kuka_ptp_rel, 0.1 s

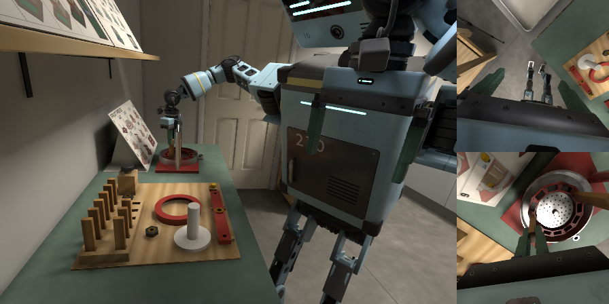R joints 67 117 -83 96 -74 61 41, 177 -699 131, 0 0 -100, -91 -41 -1, 11. L joints 116 36 -68 108 107 -114 78, 402 160 384, 0 0 -100, 0 -100 0, 110. Torso joints 480. Base. Camera 760 266 494, -67 -66 -34, -72 69 8

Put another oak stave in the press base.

R: PTP_REL {A1 -0.02, A2 0.13, A3 0.06, A4 0.19, A5 -0.05, A6 0.00, A7 0.21}
R: GRIP(27.8)
L: PTP_REL {A1 -0.03, A2 0.12, A3 0.04, A4 0.09, A5 0.02, A6 0.01, A7 -0.03}
